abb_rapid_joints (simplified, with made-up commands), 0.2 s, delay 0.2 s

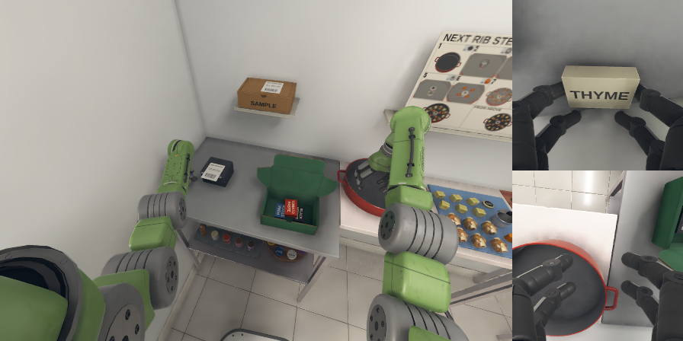R joints 11 35 57 16 53 -138 -50, 638 -306 199, 0 0 -100, -3 100 0, 53, tips 18 -34 146, 18 35 147, -18 36 146, -18 -35 146. L joints 20 39 26 22 6 -84 -14, 665 485 29, 15 38 -91, -92 38 0, 68, tips 18 44 147, 18 -40 147, -18 -27 146, -18 29 146. Torso joints 780. Base. Camera 115 15 748, 68 12 -72, 18 -98 0
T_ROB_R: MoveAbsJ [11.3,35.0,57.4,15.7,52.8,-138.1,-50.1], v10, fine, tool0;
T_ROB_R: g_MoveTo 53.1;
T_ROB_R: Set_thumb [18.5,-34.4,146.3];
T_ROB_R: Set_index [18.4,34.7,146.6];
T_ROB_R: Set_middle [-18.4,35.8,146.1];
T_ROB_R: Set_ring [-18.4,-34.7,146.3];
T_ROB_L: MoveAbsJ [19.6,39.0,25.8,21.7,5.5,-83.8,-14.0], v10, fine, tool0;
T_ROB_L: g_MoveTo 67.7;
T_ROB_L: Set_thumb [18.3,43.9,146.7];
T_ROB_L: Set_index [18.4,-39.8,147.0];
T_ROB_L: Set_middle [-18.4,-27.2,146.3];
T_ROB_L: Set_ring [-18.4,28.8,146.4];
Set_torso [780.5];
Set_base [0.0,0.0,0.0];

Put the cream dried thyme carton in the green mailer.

T_ROB_R: MoveAbsJ [11.3,34.9,57.6,15.7,52.8,-138.1,-50.1], v10, fine, tool0;
T_ROB_R: g_MoveTo 53.5;
T_ROB_R: Set_thumb [18.4,-34.5,146.3];
T_ROB_R: Set_index [18.4,35.6,146.6];
T_ROB_R: Set_middle [-18.4,35.5,146.1];
T_ROB_R: Set_ring [-18.4,-34.4,146.3];
T_ROB_L: MoveAbsJ [17.2,21.7,45.8,31.1,12.6,-98.2,-13.2], v400, fine, tool0;
T_ROB_L: g_MoveTo 52.7;
T_ROB_L: Set_thumb [18.3,40.1,146.6];
T_ROB_L: Set_index [18.4,-33.2,146.3];
T_ROB_L: Set_middle [-18.4,-30.3,146.3];
T_ROB_L: Set_ring [-18.4,32.2,146.3];
Set_base [-0.1,-0.1,0.0];
